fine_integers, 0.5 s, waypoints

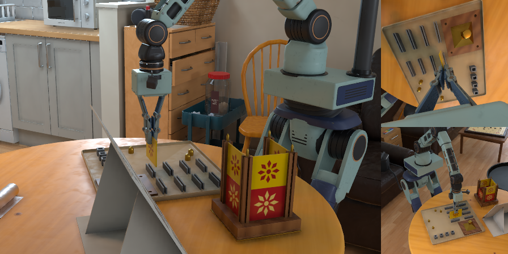R 556 -99 114, 0 0 -100, 94 -35 0, 2. Base. Camera 1332 952 535, -63 -72 -29, -76 65 2
55596,-9882,11450,25758,17917,8,183,0,0,0

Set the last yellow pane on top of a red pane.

54486,34,21512,19980,24513,-70,0,-7,-11,0
